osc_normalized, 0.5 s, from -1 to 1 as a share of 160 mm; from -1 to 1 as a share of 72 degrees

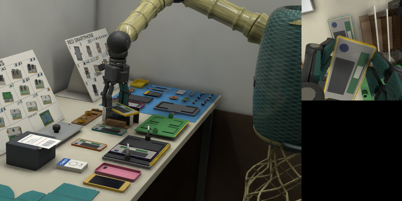R 711 72 912, 1 0 -100, -65 -76 0, 66. Base. Camera 373 1862 1494, 11 -95 -30, -99 -13 7

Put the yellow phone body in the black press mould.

[-0.410, 0.605, 0.045, -0.002, 0.002, 0.259, -0.07, 0.000, 0.000, 0.000]
